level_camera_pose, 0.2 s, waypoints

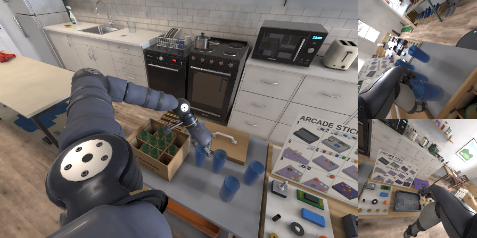R 452 203 -26, 0 100 0, 81 0 58, 96, tips 15 -12 123, 21 106 124, 4 106 125, -13 107 122, -28 104 102. L 100 556 414, 15 98 15, -70 0 71, 41, tips 15 -9 125, 15 -85 126, 7 -44 74, -10 -40 66, -21 -39 60. Base. Head 54 42. Camera 1474, 0 67 74, 100 0 0
R613551243500600500581500558096t500500500i500500500m500500500r500500500l500500500 L525639353515598515430500571041t500500500i500500500m500500500r500500500l500500500 B500500500 E500500

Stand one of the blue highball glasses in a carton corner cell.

L525639353515598515430500571033t500494500i500504500r500501500
